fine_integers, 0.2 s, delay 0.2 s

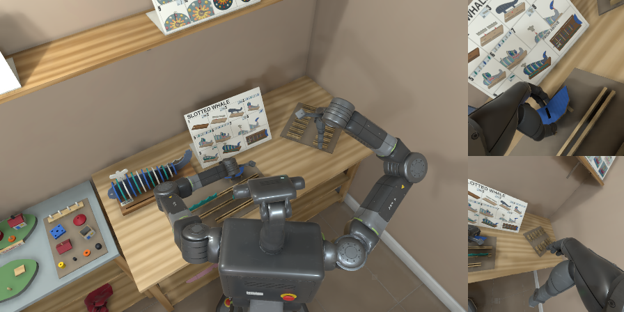R 409 -158 516, 0 0 -100, 100 0 0, 96, tips 15 -12 123, 21 106 124, 4 106 125, -13 107 122, -28 104 102. L 555 184 31, 0 0 -100, -96 -26 0, 40, tips 15 -17 124, 24 -72 125, 6 -71 125, -9 -40 60, -21 -39 55. Base. Camera -366 35 1360, 61 9 -79, 8 -100 -4
40879,-15796,51628,22227,22179,18,9600,1498,-1206,12306,2111,10565,12424,397,10633,12532,-1253,10669,12162,-2814,10436,10222,55505,18447,3083,-24950,19056,79,3970,1540,-1673,12425,2395,-7212,12529,610,-7075,12534,-946,-4000,6049,-2105,-3939,5472,0,0,0

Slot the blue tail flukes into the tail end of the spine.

40862,-15795,51635,22228,22181,18,9600,1492,-1200,12307,2112,10562,12425,393,10631,12533,-1256,10666,12164,-2816,10434,10224,56121,23894,10293,-20773,22031,1525,2473,1608,-2908,12255,2305,-6728,12459,656,-6466,12375,-943,-4097,5750,-2111,-4039,5209,-2,4,1
